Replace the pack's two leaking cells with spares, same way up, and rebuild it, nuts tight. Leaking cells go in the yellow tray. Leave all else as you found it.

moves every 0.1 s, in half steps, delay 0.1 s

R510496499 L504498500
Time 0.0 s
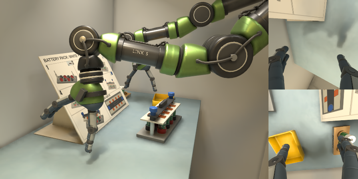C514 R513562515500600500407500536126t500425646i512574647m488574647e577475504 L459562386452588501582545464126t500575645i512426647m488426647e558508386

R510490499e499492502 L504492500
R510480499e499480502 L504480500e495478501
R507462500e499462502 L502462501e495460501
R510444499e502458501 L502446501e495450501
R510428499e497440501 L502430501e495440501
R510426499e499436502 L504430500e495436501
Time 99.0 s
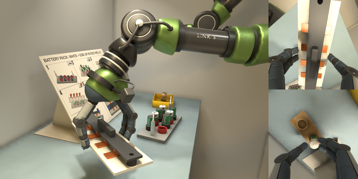C514 R487567526500600500563500422026t500478645i512521646m488521647e579485491 L487553360500600500414500449074t500546645i512455646m488455647e590494366

Rt500504500i500495500m500495500
Rt500504500i500495500m500495500
Rt500504500m500499500
Rt500501500i500499500m500499500
Rt500504499i500498499m500496499
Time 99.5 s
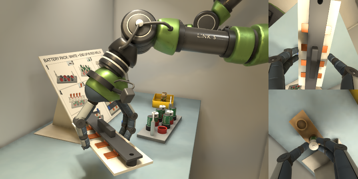C514 R487567526500600500563500422019t500481646i512517647m488518647e579485491 L487553360500600500414500449074t500546645i512455646m488455647e590494366

Rt500507497i500495498m500492497
Rm500493497
Ri500494498m500493497
Rm500493498
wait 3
R504496498
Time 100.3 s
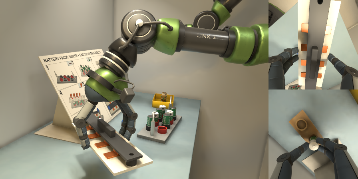C514 R487567526500600500563500422017t500482645i512516646m488517647e579485491 L487553360500600500414500449074t500546645i512455646m488455647e590494366

hold
hold
hold
R503488499
R503478499
R503466499
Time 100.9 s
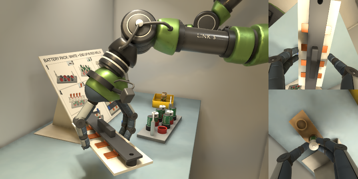C514 R487566526500600500563500422017t500482645i512516646m488517647e579486491 L487553360500600500414500449074t500546645i512455646m488455647e590494366

R508456495
R524446479501502498500
R544440457502506497500t500508498i500494498m500492498
R569444423503508495500t500509497i500493498m500492497
R582452393504510493500m500491497
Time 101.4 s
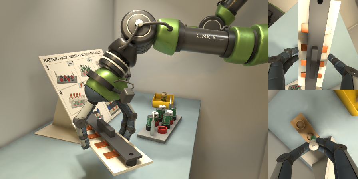C514 R492557521501600501561500421017t500482645i512516646m488517647e587492487 L487553360500600500414500449074t500546645i512455646m488455647e590494366

R588464368504512493500
R586472356503512495500
R578480349500512496500
R572484345499512497500
R566486342498512499500
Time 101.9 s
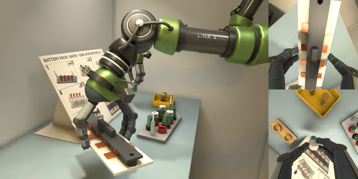C514 R508551493504600503555500416017t500482645i512515646m488516647e603501476 L487553360500600500414500449074t500546645i512455646m488455647e590494366

R561488339498512499500
R557490338499512502500
R555490337499512502500
R552492335498512503500
R549492336498512503500
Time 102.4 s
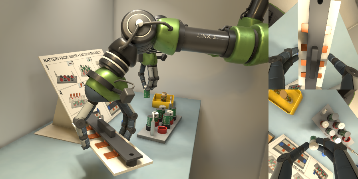C514 R519549461503600502548501412017t500482645i512515646m488516647e610503467 L487553360500600500414500449074t500546645i512455646m488455647e590494366

R547496335496510502500
R546500341496510502500
R541508361496510502500
R533516389498508503500
R521526429
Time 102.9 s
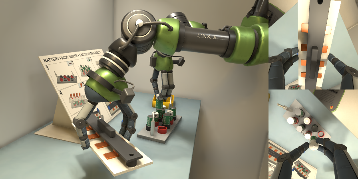C514 R528550431500600501541501409017t500482645i512515646m488517647e610502459 L487553360500600500414500449074t500546645i512455646m488455647e590494366

R513532463
R507526488
hold
hold
hold
